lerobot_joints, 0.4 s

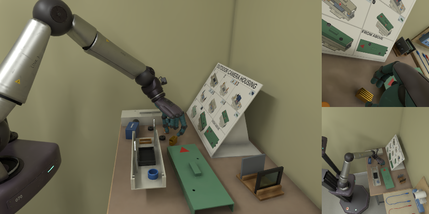R joints -62 40 -12 86 -38 48 95, 474 391 58, 0 0 -100, 96 -30 0, 37, tips 15 21 124, 23 73 125, 6 73 125, -10 40 66, -21 39 60. Torso joints 647. Base. Camera 577 -389 455, -18 92 -35, 98 19 0
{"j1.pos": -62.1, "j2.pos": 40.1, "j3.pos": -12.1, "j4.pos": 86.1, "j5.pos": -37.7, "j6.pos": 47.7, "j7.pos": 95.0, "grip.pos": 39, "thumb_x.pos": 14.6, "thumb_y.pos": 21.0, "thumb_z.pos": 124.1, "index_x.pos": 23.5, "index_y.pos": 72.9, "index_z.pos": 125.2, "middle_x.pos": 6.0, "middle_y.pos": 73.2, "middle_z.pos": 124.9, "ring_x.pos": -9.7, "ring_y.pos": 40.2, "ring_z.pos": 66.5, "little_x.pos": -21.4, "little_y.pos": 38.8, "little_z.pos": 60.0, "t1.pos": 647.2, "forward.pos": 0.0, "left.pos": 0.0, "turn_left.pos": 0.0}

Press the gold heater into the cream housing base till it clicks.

{"j1.pos": -62.6, "j2.pos": 43.3, "j3.pos": -13.0, "j4.pos": 85.7, "j5.pos": -37.3, "j6.pos": 46.9, "j7.pos": 98.7, "grip.pos": 25, "thumb_x.pos": 14.6, "thumb_y.pos": 27.5, "thumb_z.pos": 124.1, "index_x.pos": 23.5, "index_y.pos": 65.9, "index_z.pos": 125.2, "middle_x.pos": 6.0, "middle_y.pos": 66.1, "middle_z.pos": 124.9, "ring_x.pos": -9.7, "ring_y.pos": 40.2, "ring_z.pos": 66.6, "little_x.pos": -20.9, "little_y.pos": 38.9, "little_z.pos": 59.5, "t1.pos": 647.2, "forward.pos": 0.0, "left.pos": 0.0, "turn_left.pos": 0.0}
